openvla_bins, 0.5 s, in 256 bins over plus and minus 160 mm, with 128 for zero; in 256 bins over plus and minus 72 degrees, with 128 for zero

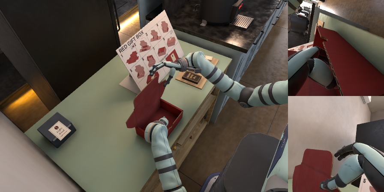R 65 -73 871, -59 80 0, -75 -56 -35, 66, tips 13 0 104, 18 79 105, 3 78 105. L 67 149 948, -26 36 89, -60 67 -45, 40, tips 13 -13 105, 18 -65 105, 3 -66 105. Base. Camera 853, -7 -62 -78

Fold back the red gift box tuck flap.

115 144 130 157 89 128 207 128 128 128 128 128 128 128 128 128 128 128 128 128 128 128 137 128 128 128 129 127 128 128 128 128 128 128 128
